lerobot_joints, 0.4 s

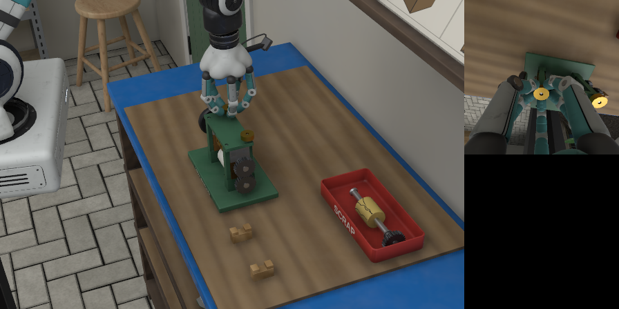R joints -33 35 111 0 34 154, 473 274 151, 0 0 -100, -51 -86 0, 23, tips 0 -20 147, 18 -7 147, 11 16 147, -12 16 147, -19 -6 147. Torso joints 780. Base. Camera 362 -1067 986, 7 81 -58, 99 -12 -6
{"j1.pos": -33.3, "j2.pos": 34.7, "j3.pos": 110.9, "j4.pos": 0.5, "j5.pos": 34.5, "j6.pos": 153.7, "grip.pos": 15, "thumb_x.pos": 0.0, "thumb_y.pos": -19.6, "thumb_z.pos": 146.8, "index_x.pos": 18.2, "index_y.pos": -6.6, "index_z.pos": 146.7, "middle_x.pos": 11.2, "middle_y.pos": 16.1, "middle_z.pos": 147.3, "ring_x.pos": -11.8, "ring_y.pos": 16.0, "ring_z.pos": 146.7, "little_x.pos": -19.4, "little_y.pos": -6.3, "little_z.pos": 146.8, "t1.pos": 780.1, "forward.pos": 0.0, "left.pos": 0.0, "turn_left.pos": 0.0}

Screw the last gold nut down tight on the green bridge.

{"j1.pos": -33.7, "j2.pos": 34.6, "j3.pos": 111.0, "j4.pos": -0.3, "j5.pos": 34.3, "j6.pos": 163.6, "grip.pos": 17, "thumb_x.pos": 0.0, "thumb_y.pos": -21.5, "thumb_z.pos": 146.1, "index_x.pos": 21.4, "index_y.pos": -7.2, "index_z.pos": 146.0, "middle_x.pos": 12.6, "middle_y.pos": 18.0, "middle_z.pos": 146.5, "ring_x.pos": -14.1, "ring_y.pos": 18.3, "ring_z.pos": 146.0, "little_x.pos": -21.5, "little_y.pos": -7.3, "little_z.pos": 146.1, "t1.pos": 780.0, "forward.pos": 0.0, "left.pos": 0.1, "turn_left.pos": 0.0}
